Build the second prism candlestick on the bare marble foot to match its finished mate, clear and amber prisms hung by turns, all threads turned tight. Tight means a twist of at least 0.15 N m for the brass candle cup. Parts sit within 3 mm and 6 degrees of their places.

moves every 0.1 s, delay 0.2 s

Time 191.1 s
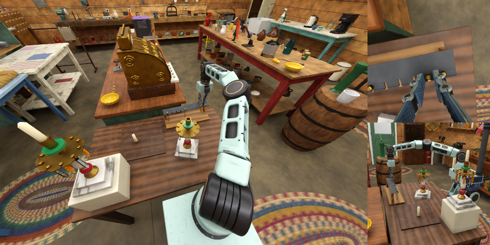C548 R535651435500600500594500535017e551572349

hold
R500498499500500500495
R501496498
R502497495
R503499491
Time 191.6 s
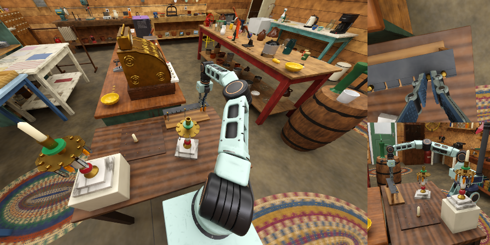C548 R535651435500600500594500535011e551571349

R505499487
R505497485
R505493481500501500500
R504488476500502500500e522480483
R504485465500503500500e527474476
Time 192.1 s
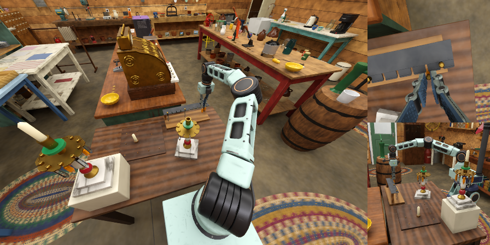C548 R537650428500600501594499535011e560564343

R503485455499504501500
R501486450499504501500
R499486450499505500500
R497484450498505501500e513469465
R497482450498505501500e511471464
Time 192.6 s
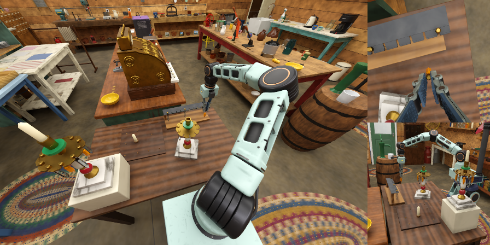C548 R538643406501600502596499528011e572545326

R496480451499506501500e506470463
R495478452499506500500e501469462
R493478453498506500500e498471462
R492479453498506501500e495472461
R491480453499506501500e492473459
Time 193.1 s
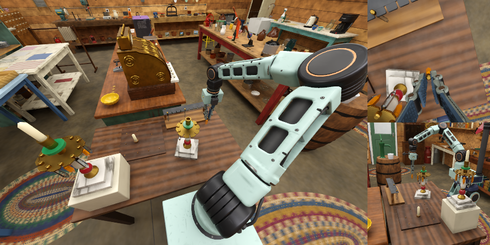C548 R536632379501600502598499518011e575528304

R489482453499506500500e489476459
R485486452499505500500e487479460
R481490452498505501500
R476494455498506501500
R470498459499506501500
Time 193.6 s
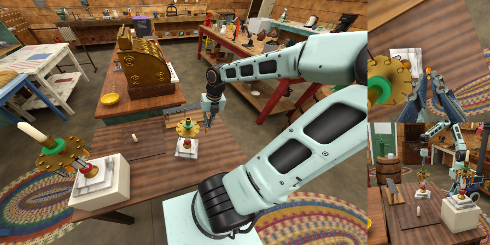C548 R529623352501600502600499507011e568514281

R461502468499505501500
R456504480499504501500
R453505497499504501500
R456504509500504501500
R466501514
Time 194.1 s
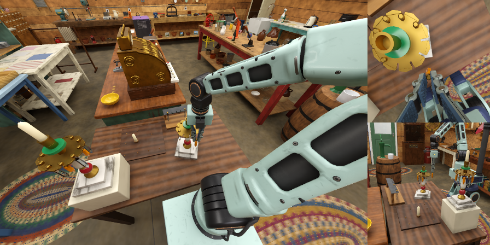C548 R510624335501600500600499497011e554507278

R478499513500501502500
R489499508
R496499503501500501500
hold
hold
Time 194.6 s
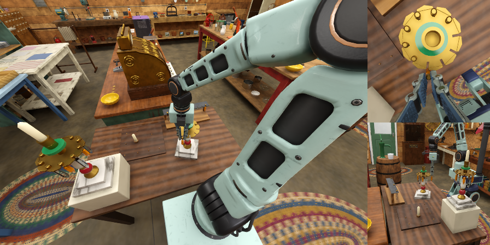C548 R497625340500600500600500493011e544505284

R500500505
R501500509
R503500510
R504500509
R504500509
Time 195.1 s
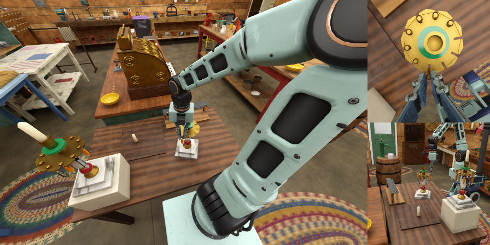C548 R498624342500600501600500493011e544506286

R503501508
R502502505
R501502502
R500502501
R500502501500500500510
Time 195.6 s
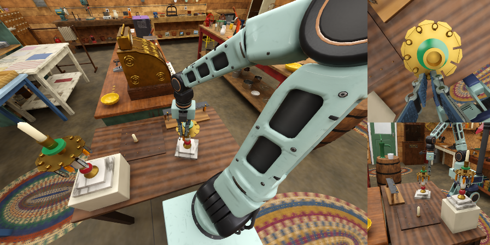C548 R499625346500600501600500493011e545507288

R500501500500500500506
hold
hold
R500499500
R500492500
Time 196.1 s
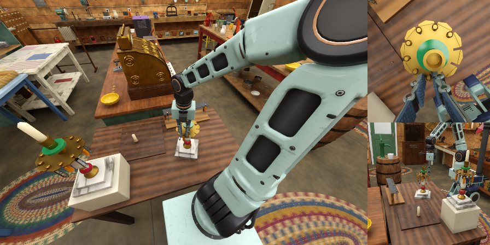C548 R499626346500600501600500493017e545507289

R500483500e502498491
R500471501e504497486
R499462502e505498484
R497455504
R494452508499499500500
